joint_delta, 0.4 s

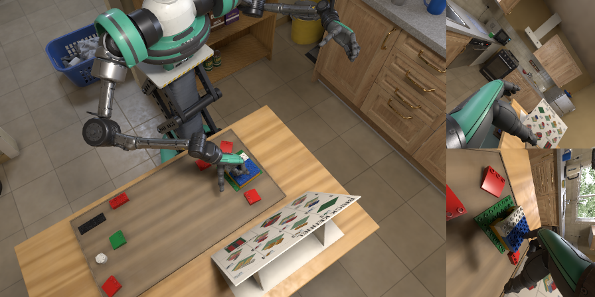R joints 39 48 -46 104 59 -57 -61, 532 -167 969, 56 -20 -80, 6 98 -21, 73, tips 15 -12 123, 18 109 123, 6 44 74, -10 40 66, -22 39 60. L joints -11 44 32 106 -66 46 -149, 476 377 1189, 39 -92 -2, -92 -39 2, 96, tips 15 12 123, 21 -106 124, 4 -106 125, -13 -107 122, -28 -104 102. Torso joints 361. Base. Camera 891 -485 2014, -40 31 -86, 66 75 -4

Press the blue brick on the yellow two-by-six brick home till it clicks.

R514497500504498478506498i498498501m500500500r500500500l500500500 L501500499499500500500500 B500500500
